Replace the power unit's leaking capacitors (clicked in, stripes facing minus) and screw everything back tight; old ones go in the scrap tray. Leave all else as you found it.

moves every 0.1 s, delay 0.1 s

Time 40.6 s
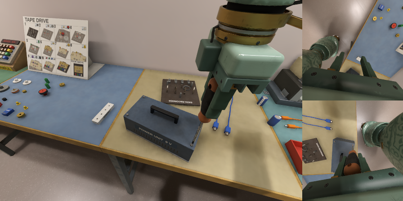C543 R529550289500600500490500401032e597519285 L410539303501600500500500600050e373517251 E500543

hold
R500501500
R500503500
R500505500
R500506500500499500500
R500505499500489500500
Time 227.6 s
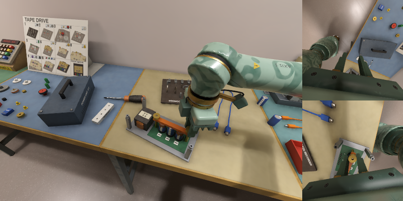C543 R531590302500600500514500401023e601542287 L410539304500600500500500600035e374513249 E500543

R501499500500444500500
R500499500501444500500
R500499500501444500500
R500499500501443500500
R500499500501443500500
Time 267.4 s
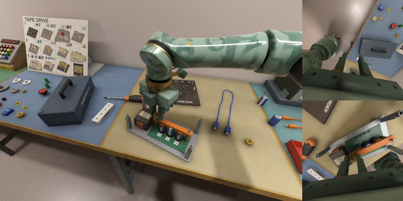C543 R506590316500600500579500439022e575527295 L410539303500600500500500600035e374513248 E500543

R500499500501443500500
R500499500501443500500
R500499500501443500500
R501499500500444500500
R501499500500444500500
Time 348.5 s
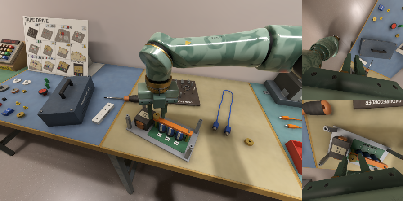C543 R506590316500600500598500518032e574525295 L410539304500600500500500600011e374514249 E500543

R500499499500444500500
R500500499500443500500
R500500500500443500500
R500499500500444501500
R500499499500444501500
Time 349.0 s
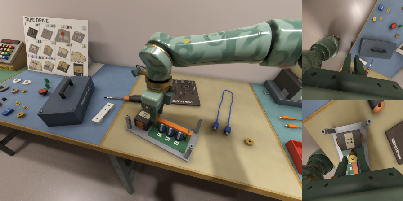C543 R506590316500600500536500593032e574522294 L410539304500600500500500600011e374514249 E500543

R501499499501443500500
R500499499501443500500
R500500500500444500500
R500500500500444500500
R500499500500444500500
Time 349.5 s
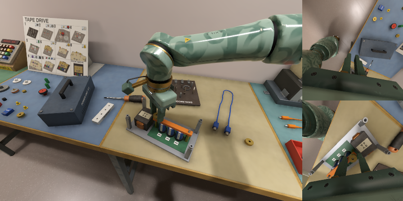C543 R506591316500600500440500580032e573520294 L410539304500600500500500600011e374514249 E500543

R500499499501443500500
R500499499501443500500
R501500499500444500500
R500500500500450499500
R500500500500460500500
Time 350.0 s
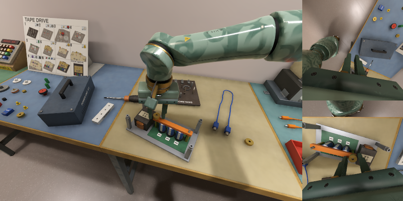C543 R506591316499600500400499492032e573518293 L410539304500600500500500600011e374514249 E500543

R500499500500474500500
hold
hold
R500499499500500500500
R500499499500500500493
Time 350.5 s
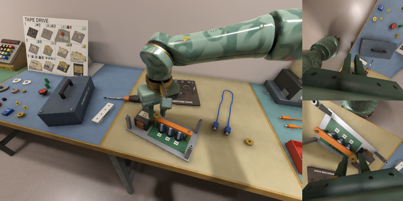C543 R506590316500600500408500461032e572517293 L410539304500600500500500600011e374514249 E500543

hold
R500500499501500500493
hold
R500500500500500500500
hold
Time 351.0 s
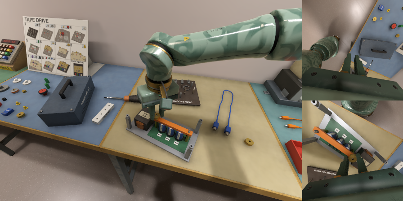C543 R506590316500600500408500461023e573517293 L410539304500600500500500600011e374514249 E500543

R500500500500506500493
R500500500500517500504
R500500500500531500500
R500500500500545500500
R500500500500553500500
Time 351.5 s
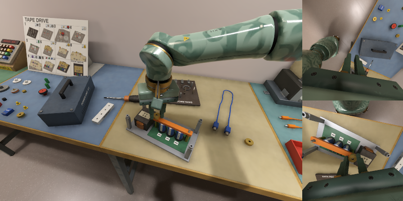C543 R506590316500600500400500492023e572518293 L410539304500600500500500600011e374514249 E500543

R500500500500556500500
R501500499500557500500
R501500499500557500500
R501500499499557500500
R500500499499556501500
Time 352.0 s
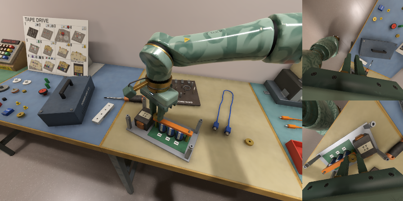C543 R506590316500600500432500574023e573519293 L410539304500600500500500600011e374514249 E500543

R500500499500556500500
R501500499500557500500
R501500499500557500500
R501500499499556500500
R501500499499556500500
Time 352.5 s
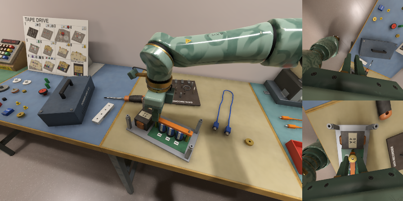C543 R506590316500600500537500593023e574521294 L410539304500600500500500600011e374514249 E500543

R501500499499557500500
R501500499500557500500
R501500499500557500500
R501500499500556500500
R501500499499556500500
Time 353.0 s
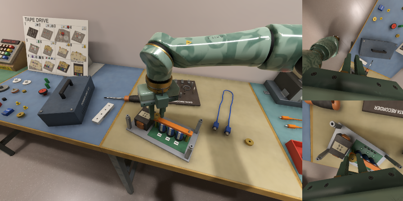C543 R506590316500600500599500517023e575524295 L410539304500600500500500600011e374514249 E500543

R501500499499557500500
R501500499499557500500
R501500499500557500500
R501500499500556500500
R501500499499556500500
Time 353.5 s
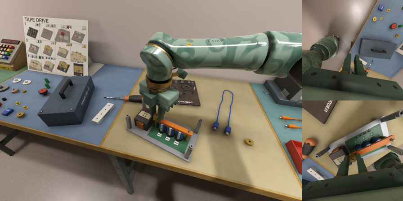C543 R506590316499600500573501432023e575528295 L410539304500600500500500600011e374514249 E500543

R501500499499557500500
R501500499499551500500
R500500499500540500500
R500500499500525500504
R500500499500511500500
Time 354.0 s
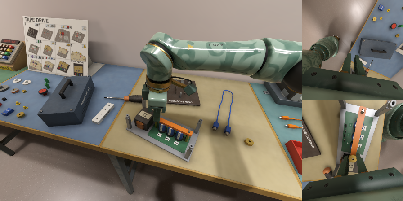C543 R506590316500600500486500401022e576532296 L410539304500600500500500600011e374514249 E500543

hold
hold
hold
hold
R500500499500500500510
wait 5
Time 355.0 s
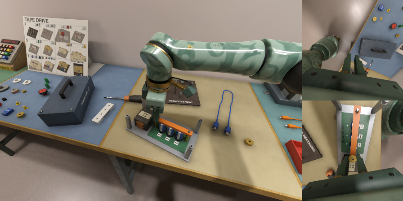C543 R506590316500600500481500402032e576533296 L410539304500600500500500600011e374514249 E500543

hold
hold
R500499500500494500500
R500499500500483500500
R500500500500469500500
R500500499500455500500
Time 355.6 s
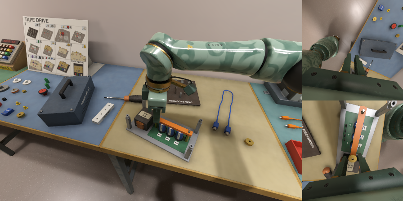C543 R506591316500600500497500400032e576532296 L410539304500600500500500600011e374514249 E500543

R500499499500447500500
R500499499501444500500
R500499500501444500500
R501499500500444500500
R501499500500443500500
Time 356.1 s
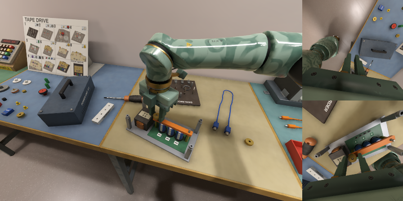C543 R506591316500600500580500440032e575528295 L410539304500600500500500600011e374514249 E500543

R500499500501443500500
R500500499500444500500
R500500499500444500500
R500499499500443500500
R500499499501443500500
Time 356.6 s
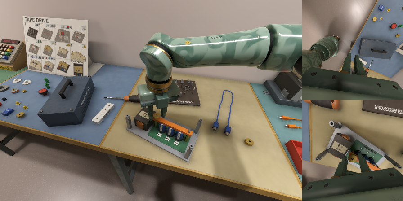C543 R506591316500600500593500537032e574524295 L410539304500600500500500600011e374514249 E500543

R500499500501444500500
R500499500500444500500
R500500500500444500500
R500500499500443500500
R500499499500443500500
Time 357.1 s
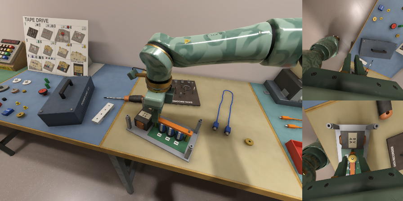C543 R506591316500600500517500599032e574521294 L410539304500600500500500600011e374514249 E500543

R500499499500444500500
R500500500500444500500
R500500500500443500500
R500499500500443500500
R500499499500444500500
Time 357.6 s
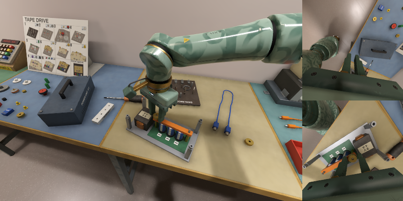C543 R506591316500600500425500566032e573519293 L410539304500600500500500600011e374514249 E500543

R501499499500444500500
R501499499500444500500
R500499500501450500500
R500500500501460500500
R500500499500474500500
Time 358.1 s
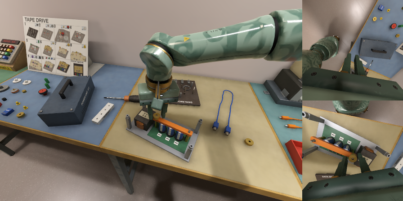C543 R506591316500600500401500484032e573517293 L410539304500600500500500600011e374514249 E500543

hold
R500499500500497500500
hold
R500499500500500500493
hold
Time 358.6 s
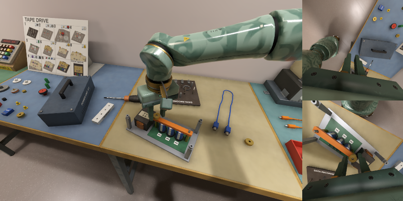C543 R506591316500600500408500461032e572517293 L410539304500600500500500600011e374514249 E500543

R500500499500501500493
hold
hold
hold
R500500499500506500493
R500500499500517500504
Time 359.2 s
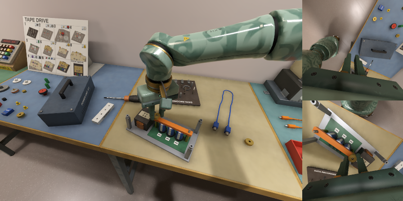C543 R506591316500600500408500461023e572517293 L410539304500600500500500600011e374514249 E500543

R500500499500531500500
R501500499500544500500
R500500499500553500500
R500500499499556500500
R500500499499557500500
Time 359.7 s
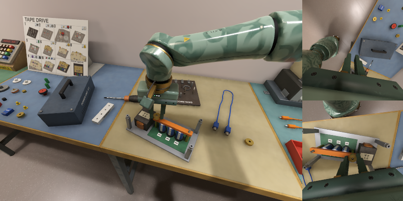C543 R506591316500600500402500522023e573518293 L410539304500600500500500600011e374514249 E500543

R500500499500557500500
R500500499500556500500
R500500499500556501500
R500500499500557501500
R500500499500557500500
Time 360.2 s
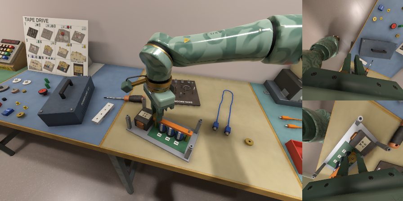C543 R506591316500600500467500594023e573520294 L410539304500600500500500600011e374514249 E500543

R500500499499556500500
R500500499499556500500
R500500499500557500500
R500500499500557500500
R500500499500556500500
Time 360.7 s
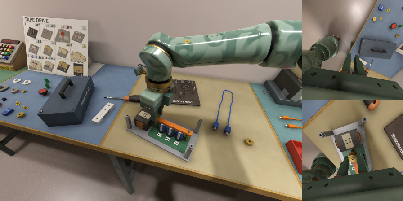C543 R506591316500600500563500577023e574522294 L410539304500600500500500600011e374514249 E500543

R500500499500556500500
R500500499500557500500
R500500499500557500500
R501500499499557501500
R501500499499556501500
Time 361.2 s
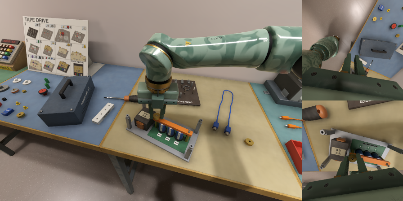C543 R506591316500600500599500486023e574525295 L410539304500600500500500600011e374514249 E500543

R501500499500556500500
R501500499500557500500
R501500499499557500500
R501500499499557500500
R501500499499550500500
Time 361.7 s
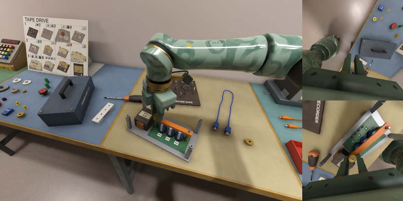C543 R506591316499600500549501413023e576530296 L410539304500600500500500600011e374514249 E500543

R501500499499539500500
R501500499500526500500
hold
hold
hold
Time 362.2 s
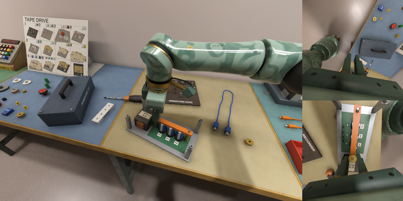C543 R506591316499600500481500402023e576533296 L410539304500600500500500600011e374514249 E500543

R501500499499500499510
R501500499499500499509
hold
hold
R500499500501493500500
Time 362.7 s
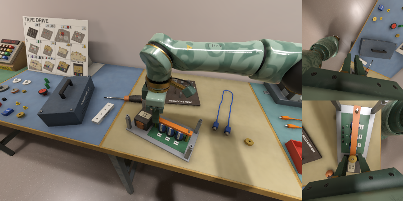C543 R506591316500600499480499402032e575533296 L410539304500600500500500600011e374514249 E500543

R500499500501483500500
R500500499500469500500
R500500499500455500500
R500499500500447501500
R500499499500444500500
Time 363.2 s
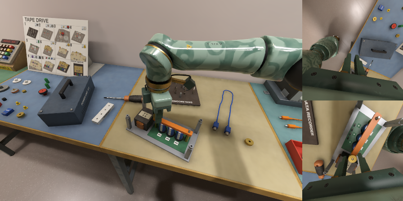C543 R506591316500600500532500405032e575531296 L410539304500600500500500600011e374514249 E500543

R500499500500444500500
R500499499501443500500
R500499499501443500500
R500499500500444500500
R500500500500444500500
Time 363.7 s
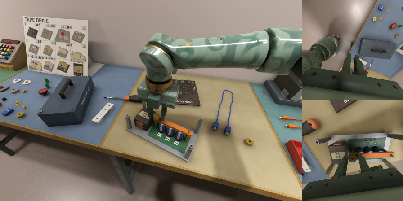C543 R506591316500600500597500477032e575526295 L410539304500600500500500600011e374514249 E500543

R500500500500443500500
R500499499500443500500
R500499499500444500500
R500499499500444500500
R500499500501444501500
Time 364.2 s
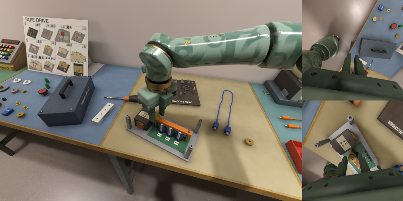C543 R506591316500600500571500571032e574523294 L410539304500600500500500600011e374514249 E500543

R500500500501443501500
R501500499500443500500
R500499499500444500500
R500499500500444500500
R500500500501443500500
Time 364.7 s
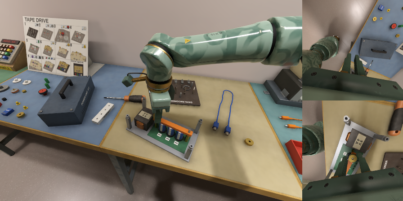C543 R506591316499600500477500597032e574520294 L410539304500600500500500600011e374514249 E500543

R500500500501443500500
R500499499500444500500
R500499499500444499500
R500499500500444500500
R501499500500443500500
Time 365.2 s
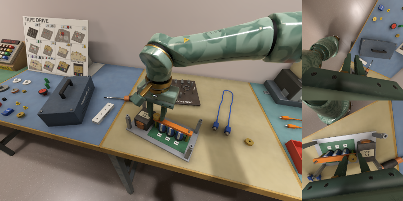C543 R506591316500600500405500531032e573518293 L410539304500600500500500600011e374514249 E500543

R501499499500449500500
R500500499501460500500
R500500499501475500500
R500499500500489500500
R500499500
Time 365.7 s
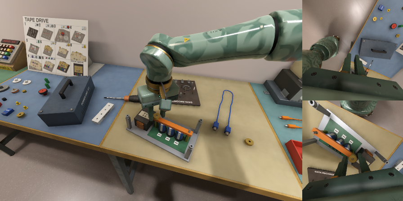C543 R506591316500600500407500463032e573517293 L410539304500600500500500600011e374514249 E500543

hold
R500500499500500500493
hold
hold
hold
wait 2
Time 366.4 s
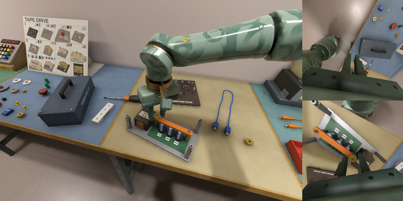C543 R506591316500600500408500461025e572517293 L410539304500600500500500600011e374514249 E500543

R500499499500500500493
hold
hold
hold
R500499499500506500493
R500499499500517500504
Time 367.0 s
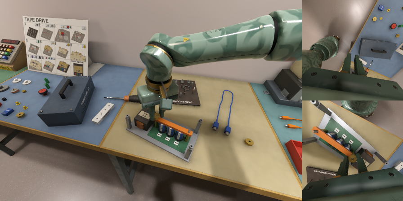C543 R506591316500600500408500461024e572517293 L410539304500600500500500600011e374514249 E500543

R500499499500532500500
R500499499500545500500
R500499499500553500500
R500499499500556500500
R500499499499557500500
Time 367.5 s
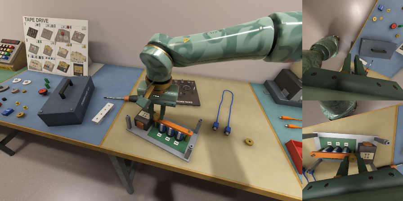C543 R506591316500600500405500531024e573518293 L410539304500600500500500600011e374514249 E500543

R500499499499557500500
R501499499500556500500
R501499499500556500500
R500499499500557500500
R500499499500557500500
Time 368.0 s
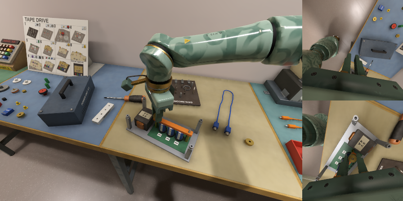C543 R506591316500600500477500597024e573520294 L410539304500600500500500600011e374513249 E500543

R500499499500556500500
R501499499500556500500
R501499499500557500500
R501499499499557501500
R500499499500556501500
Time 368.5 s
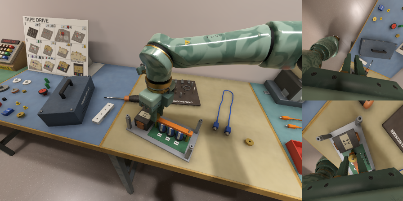C543 R506591316500600500571500570024e574522294 L410539304500600500500500600011e374514249 E500543

R500499499500556500500
R501500499499557500500
R501500499499557500500
R501500499499557500500
R501500499500556500500
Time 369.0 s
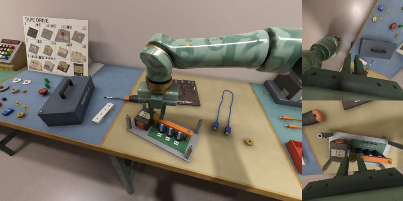C543 R506591316500600500597500476024e575526295 L410539304500600500500500600011e374513249 E500543

R501500499500557500500
R501500499500557500500
R501500499499549500500
R501500499499534500504
R500500499500524500500
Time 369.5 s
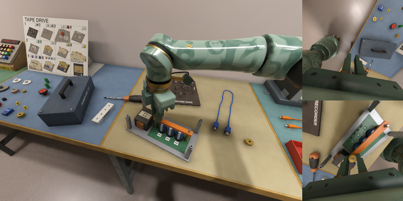C543 R506591316500600500539500408023e575530296 L410539304500600500500500600011e374514249 E500543

R500499499500493500500
hold
hold
hold
hold
R500499499501508500500
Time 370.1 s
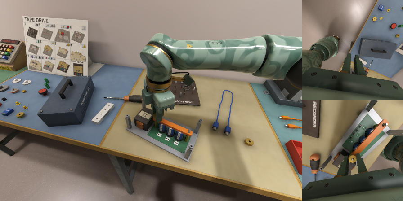C543 R506591316500600500541500409022e575530296 L410539304500600500500500600011e374514249 E500543

R500499499501517500500
R500499499500523500500
R500499499499522500513
R501499499500514500500
hold
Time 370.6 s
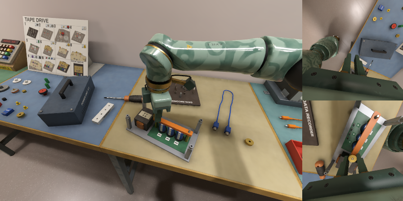C543 R506591316500600500516500401026e575531296 L410539304500600500500500600011e374514249 E500543

R500500500
hold
hold
hold
R500492499
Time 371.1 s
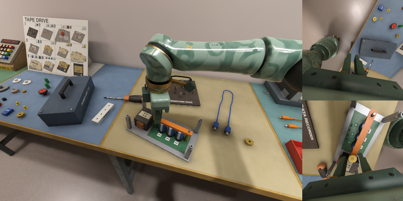C543 R506591316500600501511501401036e575531296 L410539304500600500500500600011e374514249 E500543

R501483499500499500504
R507472498500495500500
R515467496500488500500
R528476494500475500500
R540490492500464500500
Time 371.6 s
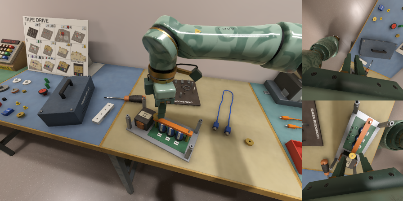C543 R509581315500600501519501402040e578525294 L410539304500600500500500600011e374514249 E500543

R546499491500459500500
R547501491500458499500
R546501490500458499500
R546501490500458499500
R547501491500457499500
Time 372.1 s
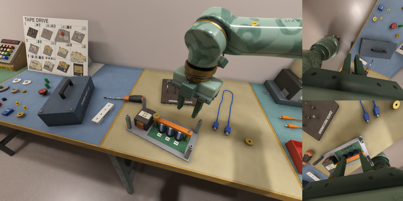C543 R529579312500600501573501432040e599521285 L410539304500600500500500600011e374514249 E500543

R547501491500457499500
R547501491500458499500
R546501491500458500500
R546501491500458500500
R547501491500458499500
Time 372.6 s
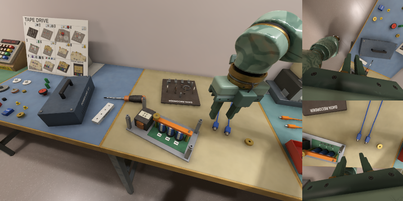C543 R555580307499600501600501509040e618522269 L410539304500600500500500600011e374514249 E500543

R547501491500458499500
R545504491500458499500
R542515492501461499500e519512468
R536527493501467499500e515516474
R523536496500479499500e509515486
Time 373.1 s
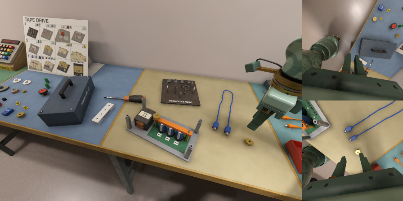C543 R577581303499600500572500570040e631527251 L410539304500600500500500600011e374514249 E500543

R510538499500491499500
R502529500
R500517500500500500500
R500507499
hold
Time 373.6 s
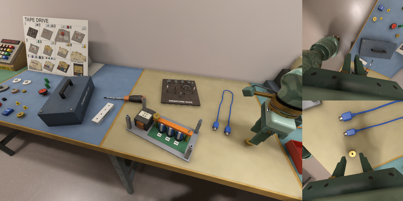C543 R585598301500600500551500586040e634533248 L410539304500600500500500600011e374514249 E500543

hold
hold
R500504500
R500509500500500500494
R500514499
R500516499
